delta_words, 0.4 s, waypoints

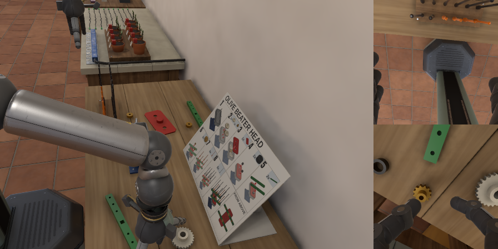R -35 659 370, -1 100 1, 54 0 84, 35, tips 0 -27 145, 23 102 129, 0 25 147, -23 102 129. L -395 387 1059, 0 100 0, 30 0 -95, 126, tips 0 76 145, 23 -74 147, 0 -74 147, -23 -74 147. Base. Camera 746, 4 59 81, 100 -8 0

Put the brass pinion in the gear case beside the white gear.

R right 8 down 33 near 35 tipaway 0 open 1t500500500i500500500m500500500r500500500 L right 0 tipaway 0
